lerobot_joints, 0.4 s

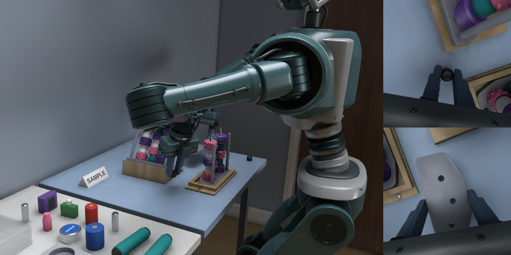R joints 85 53 -109 118 -100 57 -14, 384 -157 71, 4 25 -97, 98 -17 0, 65. L joints 76 40 -103 123 -125 68 56, 373 91 57, 23 -16 -96, -57 -82 0, 20. Torso joints 381. Base. Camera -58 1092 510, 34 -90 -28, -93 -36 4
{"right_j1.pos": 84.8, "right_j2.pos": 53.0, "right_j3.pos": -108.6, "right_j4.pos": 118.1, "right_j5.pos": -100.3, "right_j6.pos": 57.1, "right_j7.pos": -13.7, "right_grip.pos": 59, "left_j1.pos": 75.7, "left_j2.pos": 39.9, "left_j3.pos": -103.4, "left_j4.pos": 122.9, "left_j5.pos": -125.4, "left_j6.pos": 68.2, "left_j7.pos": 55.6, "left_grip.pos": 18, "t1.pos": 380.6, "forward.pos": 0.0, "left.pos": 0.0, "turn_left.pos": 0.0}

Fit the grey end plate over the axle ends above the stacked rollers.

{"right_j1.pos": 93.3, "right_j2.pos": 48.8, "right_j3.pos": -104.2, "right_j4.pos": 128.1, "right_j5.pos": -94.4, "right_j6.pos": 64.3, "right_j7.pos": -3.7, "right_grip.pos": 46, "left_j1.pos": 82.1, "left_j2.pos": 46.9, "left_j3.pos": -101.7, "left_j4.pos": 128.8, "left_j5.pos": -118.0, "left_j6.pos": 70.0, "left_j7.pos": 52.0, "left_grip.pos": 8, "t1.pos": 379.9, "forward.pos": -0.2, "left.pos": -0.2, "turn_left.pos": 0.0}
